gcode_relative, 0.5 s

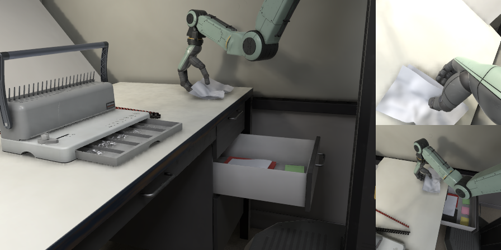R 529 -253 352, -50 -4 -87, 87 5 -50, 53, tips 20 20 149, 27 92 150, 5 92 150, -16 93 145. Camera -13 1172 619, 37 -89 -27, -92 -38 -3

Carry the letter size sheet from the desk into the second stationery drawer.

G91 G1 X-11.8 Y-0.3 Z-2.1 A0.0 B0.0 C0.0 S36.6
M100 (thumb) 0.2 5.1 0.1
M100 (index) 0.5 -6.0 0.0
M100 (middle) 0.1 -7.2 0.0
M100 (ring) 0.0 -7.1 0.0
